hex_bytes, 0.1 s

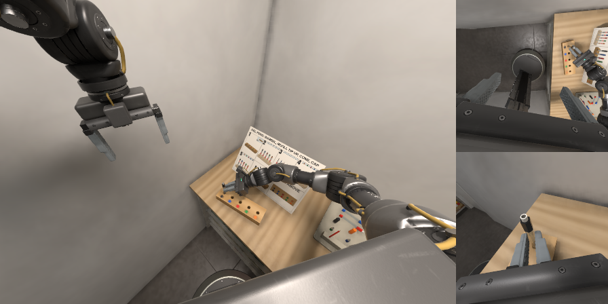R -10 708 416, -82 57 4, 7 2 100, 13. L -208 249 259, 4 100 -8, 88 0 48, 110. Base. Camera 791, 0 72 69, 100 0 0

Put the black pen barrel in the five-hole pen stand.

7E97FF815800800800F0D800800800800800800000800800800
